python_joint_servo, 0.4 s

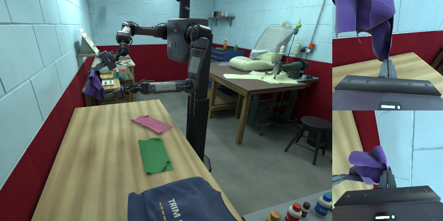R joints 95 10 -100 83 -74 -54 83, 666 -27 1215, 85 -18 -50, 48 -13 87, 3. L joints 12 8 -38 83 4 -15 11, 622 -44 1025, 84 -46 -29, -49 -87 -6, 2. Torso joints 911. Base. Camera 771 1189 1463, -40 -82 -42, -90 44 0
right.servo_j([1.665, 0.179, -1.750, 1.454, -1.291, -0.935, 1.448])
right.gripper.move(0.003)
left.servo_j([0.209, 0.146, -0.671, 1.446, 0.072, -0.265, 0.187])
left.gripper.move(0.002)
torso.move(0.911)
base.move(0.000, 0.000, 0.000)

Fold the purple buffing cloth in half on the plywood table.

right.servo_j([1.680, 0.367, -1.794, 1.660, -1.135, -0.945, 1.394])
right.gripper.move(0.000)
left.servo_j([0.209, 0.295, -0.664, 1.544, -0.004, -0.301, 0.132])
left.gripper.move(0.000)
